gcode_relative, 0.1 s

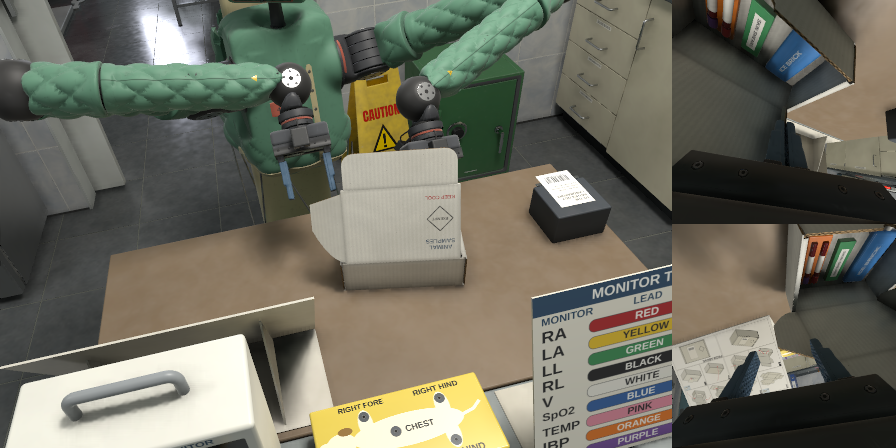R 676 -112 200, 70 -9 -70, 18 98 5, 70. L 762 127 151, 71 -8 -70, -1 99 -13, 2. Base. Camera 1475 -290 832, -72 20 -67, 34 94 -8

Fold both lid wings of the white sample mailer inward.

T1 G91 G1 X3.7 Y0.9 Z1.5 A-4.5 B4.8 C6.8 S36.4
T2 G91 G1 X0.0 Y0.0 Z0.0 A0.0 B0.0 C0.0 S0.0
